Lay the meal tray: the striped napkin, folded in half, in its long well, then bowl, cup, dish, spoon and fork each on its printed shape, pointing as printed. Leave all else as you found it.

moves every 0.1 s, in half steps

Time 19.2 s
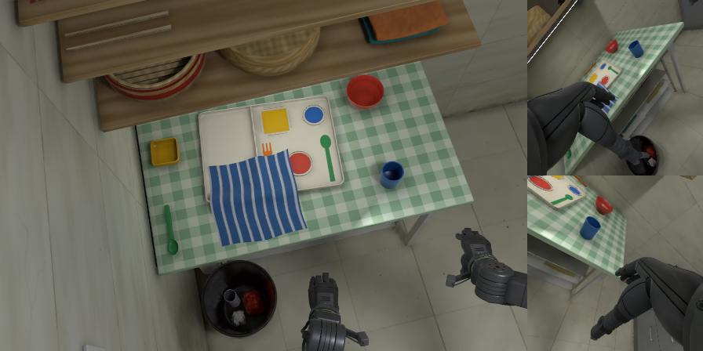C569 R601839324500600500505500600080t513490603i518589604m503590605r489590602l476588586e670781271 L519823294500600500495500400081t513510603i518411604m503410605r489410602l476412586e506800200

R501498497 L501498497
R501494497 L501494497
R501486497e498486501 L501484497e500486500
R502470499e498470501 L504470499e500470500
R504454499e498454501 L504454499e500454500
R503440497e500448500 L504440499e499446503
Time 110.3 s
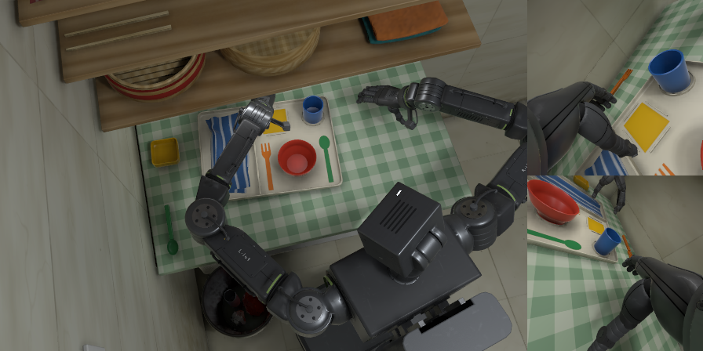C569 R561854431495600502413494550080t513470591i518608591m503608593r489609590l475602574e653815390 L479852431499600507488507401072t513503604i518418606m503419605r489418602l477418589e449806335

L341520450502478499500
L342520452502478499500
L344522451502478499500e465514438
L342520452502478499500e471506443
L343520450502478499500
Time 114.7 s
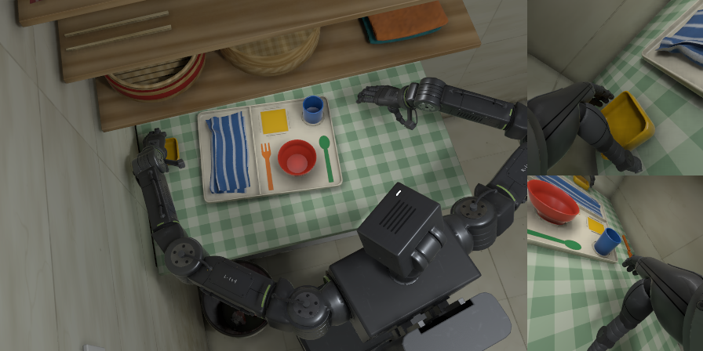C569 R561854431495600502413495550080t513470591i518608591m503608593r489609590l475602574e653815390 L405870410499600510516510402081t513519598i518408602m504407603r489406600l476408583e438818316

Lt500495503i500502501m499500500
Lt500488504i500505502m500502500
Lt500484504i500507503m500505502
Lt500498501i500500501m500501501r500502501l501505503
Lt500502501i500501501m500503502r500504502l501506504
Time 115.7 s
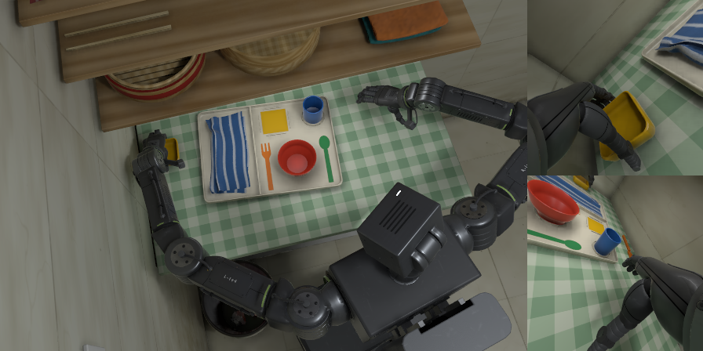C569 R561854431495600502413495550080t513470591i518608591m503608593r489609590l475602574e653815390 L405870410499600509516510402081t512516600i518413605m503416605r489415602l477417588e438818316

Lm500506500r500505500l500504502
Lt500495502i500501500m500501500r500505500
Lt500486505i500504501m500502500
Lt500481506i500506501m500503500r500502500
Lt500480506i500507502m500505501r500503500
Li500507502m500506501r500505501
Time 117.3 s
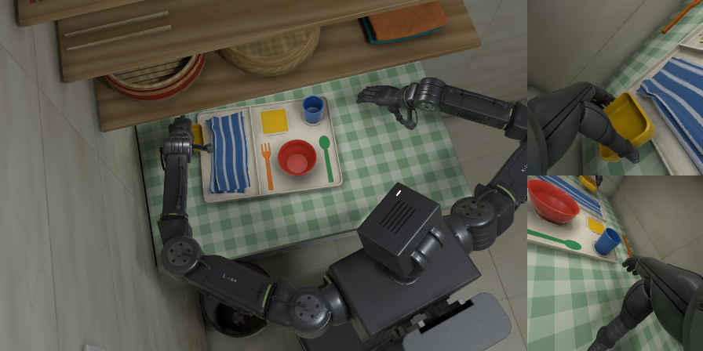C569 R561854431495600502413495550080t513470591i518608591m503608593r489609590l475602574e653815390 L428859418498600510516510402080t512509604i518416606m503418606r489418602l477420590e437810316

L656488547502502499500t498487503r501505501
L656490547502504499500
L656492547e537492567
Re497494503 L654494547
L647498546
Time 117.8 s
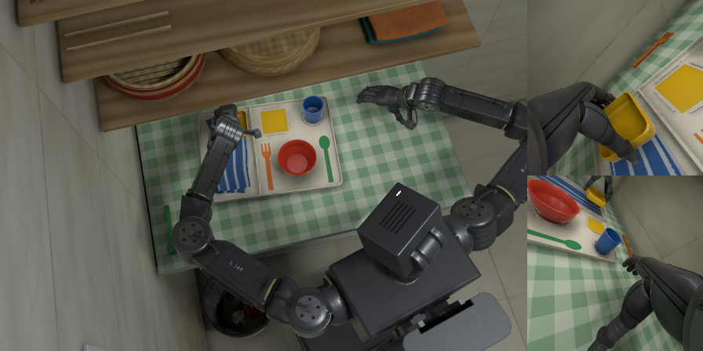C569 R561854431495600502413495550080t513470591i518608591m503608593r489609590l475602574e653815390 L460858428498599510514510402080t512510603i518417606m504418606r490418602l477420590e444809328

L638504541500502500500
L619514535t500488503r500504500
L597524529
L565530518502502499500
L538532509
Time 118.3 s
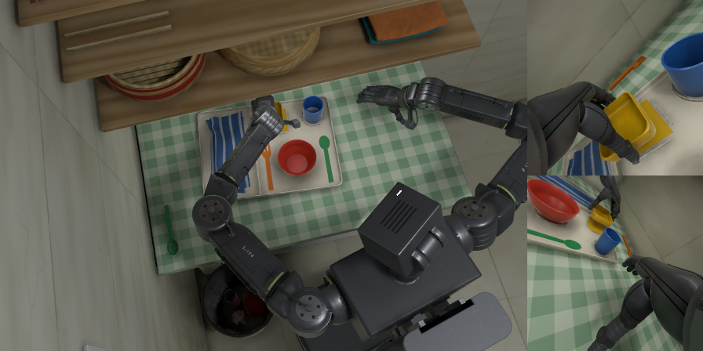C569 R562854431495600502413495550080t513470591i518608591m503608593r489609590l475602574e653814390 L483861435498600510513510401080t512510603i518417606m504418606r490418602l477420590e454811340

L516524502
L506514498
hold
Li499507501r500505501
hold
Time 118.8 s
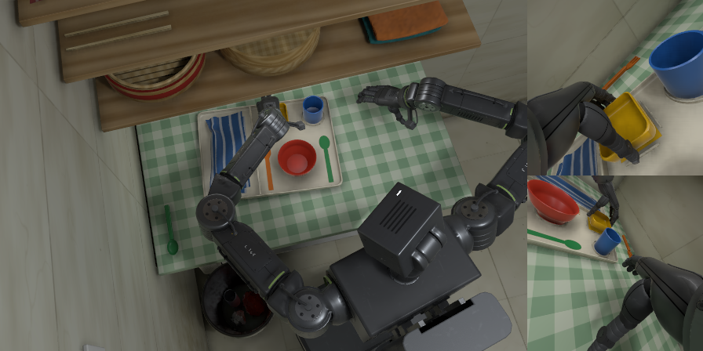C569 R561854431495600502413495550080t513470591i518608591m503608593r489609590l475602574e653814390 L486865435498599510513510401079t512510603i518417606m504418606r490418602l477420590e455813341

hold
hold
hold
L497498497
hold
hold
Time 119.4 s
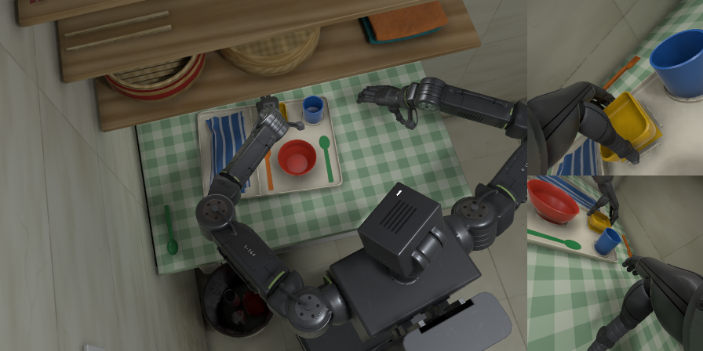C569 R562854431495600502413495550080t513470591i518608591m503608593r489609590l475602574e653814390 L485865435499599510513510401079t512510603i517418606m503419606r489419603l477420590e455813341

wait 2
L499504498
L498510501500502500500
L498516501
L500518500500504500500
L500516500500502500500
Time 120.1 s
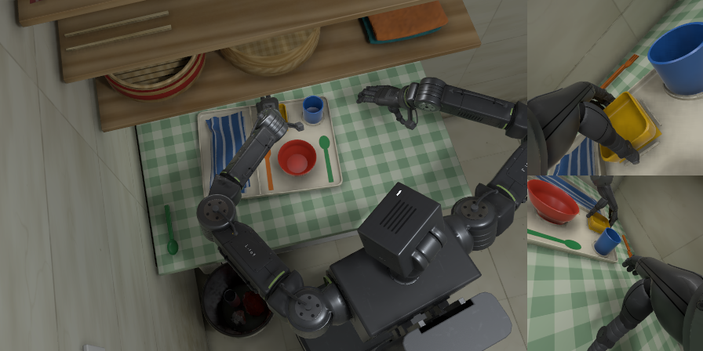C569 R562854431495600502413495550080t513470591i518608591m503608593r489609590l475602574e653814390 L485867436499599510512510401079t512510603i517418606m503419606r489419603l477420590e455814341

L500512500
L499506498
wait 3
L499500498t500493502i500503501m500502500r500502500
Lt500501500i500501500m500501500r500500501
Li500499500m500499500r500499500l500499500
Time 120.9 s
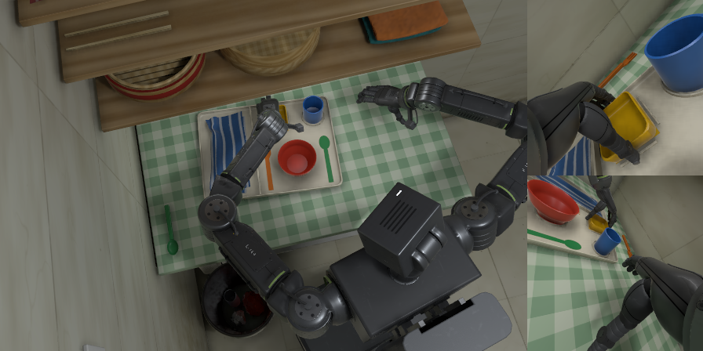C569 R562854431495600502413495550080t513470591i518608591m503608593r489609590l475602574e653814390 L485869436499599510511510401081t513512603i517417606m503418605r489418603l477420590e456815341

Lt500501500i500499500m500498500r500498500l500498499
Lt500501499i500498499m500497500r500497500l500497499
L499498496t500502499i500498499m500497500r500497500l500497498
L499484496t500503498i500497499m500496500r500497500l500496498
L499468496t500502498i500496499
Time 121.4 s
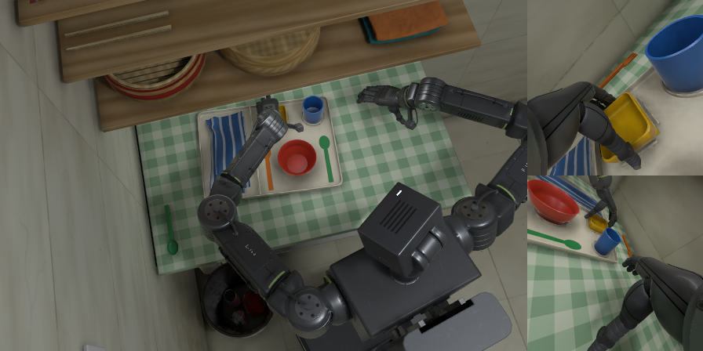C569 R562854431495600502413495550080t513470591i518608591m503608593r489609590l475602574e653814390 L485868436499599510511510401081t513515601i517415606m503414606r489414603l477416588e455815341

L499456498l500499500e498474501
L499456498t500498501i500496498m500496499r500495499l500496498
L501468497t500496503l500495497
Li500498499
hold
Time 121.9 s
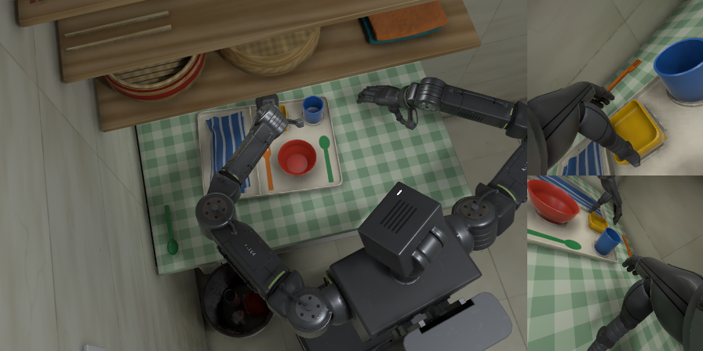C569 R562854431495600502413495550080t513470591i518608591m503608593r489609590l475602574e653813390 L485861436499599510511510401081t513512603i518410603m503409605r489409602l477412586e455811341

Li500499500
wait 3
Li501500500r500507501l499499500
Lt500499500i502501500m501500500r500530498l501517505
Li502501501m502501501r502553477l504544499
Lr503547456l506553476
